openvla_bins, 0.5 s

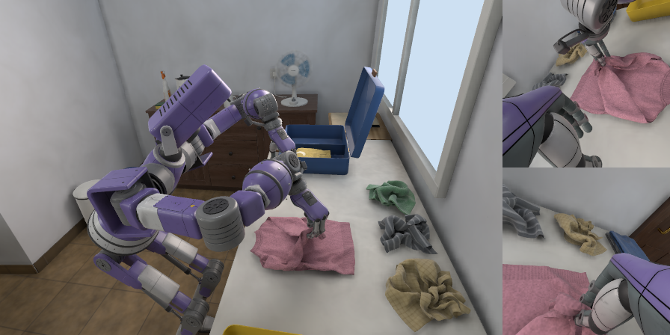R 191 190 871, 7 87 49, 67 32 -67, 0, tips 15 37 125, 22 49 125, 4 48 126, -12 47 122. L 104 -6 1049, -2 82 58, -67 -44 59, 34, tips 15 -22 124, 21 -71 125, 4 -72 125, -12 -72 122. Base. Camera 690, -7 -87 -49

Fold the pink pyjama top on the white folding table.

116 117 87 125 88 104 0 128 128 128 128 128 128 128 128 128 128 128 128 128 128 128 128 128 128 92 128 128 128 128 128 128 128 128 128 128 128 128 128 128 128
